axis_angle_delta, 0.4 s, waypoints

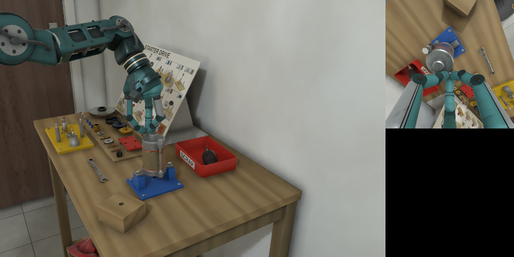R 567 64 151, 6 1 -100, -35 94 -1, 5, tips 0 -11 151, 8 5 151, -10 6 151. Base. Camera 187 -659 494, 54 75 -39, 81 -58 2

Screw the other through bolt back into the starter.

position: 0.0 0.0 -0.1; rotation: 0.05 0.01 -1.00 43.3; gripper: 0.0; thumb: 0.0 0.8 -0.4; index: -1.0 -0.6 -0.6; middle: 1.1 -0.7 -0.7
base: 0.0 0.0 0.0
